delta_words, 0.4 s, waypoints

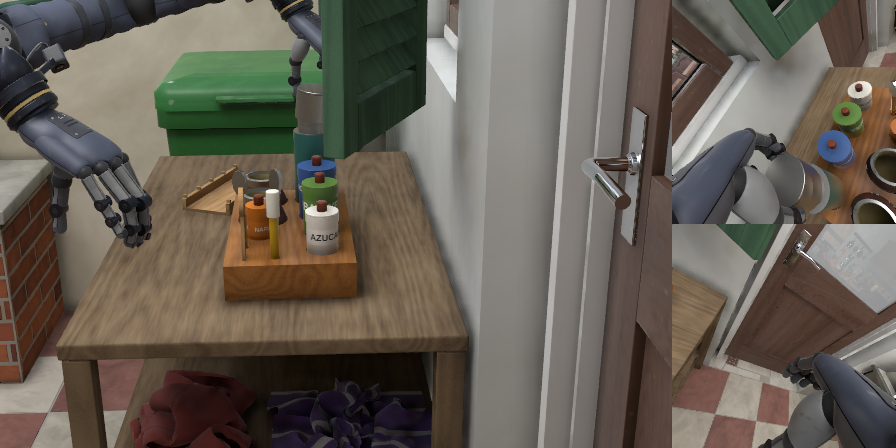R -268 361 975, 0 100 0, 96 0 -28, 87, tips 16 -4 125, 21 97 125, 4 98 125, -12 98 121, -28 98 106. L -38 345 1563, -9 99 7, -87 -11 47, 58, tips 15 -9 124, 24 -82 125, 7 -82 126, -10 -43 56, -22 -41 51. Base. Camera 1321, -1 35 94, 100 1 0

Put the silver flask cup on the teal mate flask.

R right 0 tipaway 1 open 1t500500500m500501500r500500500l500501500 L left 2 down 9 away 2 tipnear 2 tipright 5 close 15t501477497i499511499m500512498r500500501l501501501 B501500500
